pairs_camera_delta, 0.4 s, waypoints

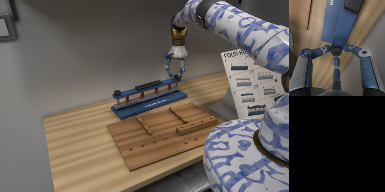R 165 -110 1054, 3 89 45, -31 -42 85, 39, tips 0 -27 147, 24 14 147, -24 13 147. Base. Camera 488, -4 -90 -44

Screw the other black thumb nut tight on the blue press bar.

position x=-1 y=+0 z=+0 rotation rx=-1.5 ry=-41.0 rz=-20.8 grip=-1 thumb thumb_x=+0 thumb_y=+0 thumb_z=+0 index index_x=+0 index_y=+0 index_z=+0 middle middle_x=+0 middle_y=+0 middle_z=+0 | base forward=+0 left=+0 turn_left=+0.0
